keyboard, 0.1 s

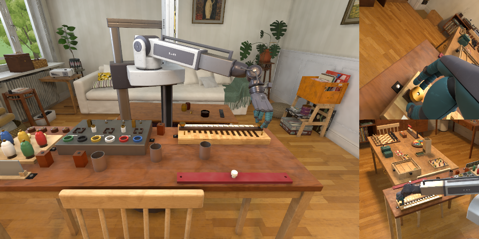R 381 359 715, -1 100 1, 19 1 -98, 35, tips 15 22 122, 24 72 123, 6 72 123, -9 30 73, -18 31 65. Base. Camera 426, 1 44 90, 100 -2 0

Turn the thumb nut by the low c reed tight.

> q12 x1 ring 0 1 2 little 0 0 1
